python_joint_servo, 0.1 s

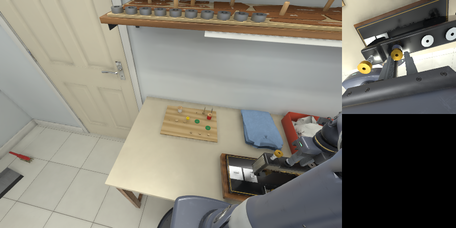R joints 43 12 101 0 67 -45, 314 -233 275, 0 0 -100, 4 -100 0, 26. Torso joints 542. Base. Camera 17 169 766, 66 13 -74, 20 -98 0
arm.servo_j([0.743, 0.217, 1.762, 0.001, 1.162, -0.782])
arm.gripper.move(0.026)
torso.move(0.542)
base.move(0.000, 0.000, 0.000)

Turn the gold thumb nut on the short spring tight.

arm.servo_j([0.705, 0.260, 1.711, -0.001, 1.170, -0.742])
arm.gripper.move(0.025)
